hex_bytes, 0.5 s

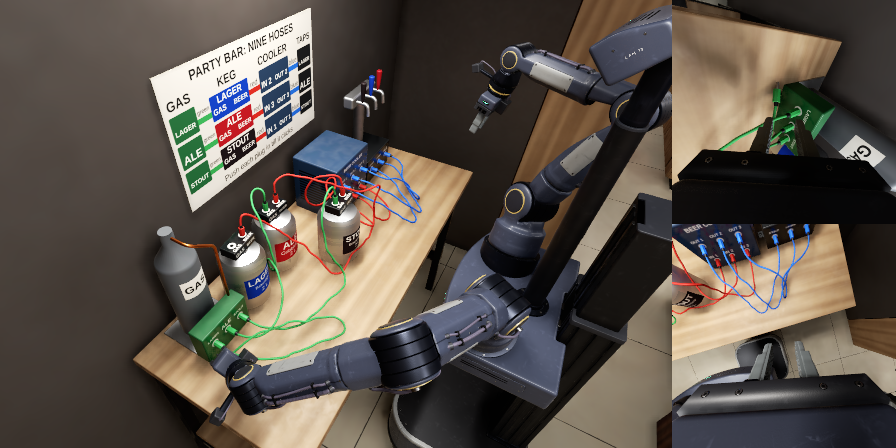R 428 596 1076, -19 97 17, 67 0 74, 31. L -247 882 472, -43 66 61, -70 -68 24, 31. Base. Camera 1759, 0 68 73, 100 -1 0

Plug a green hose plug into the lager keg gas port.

8027FB800800800800B868B076099781F7C48F2B86800800800
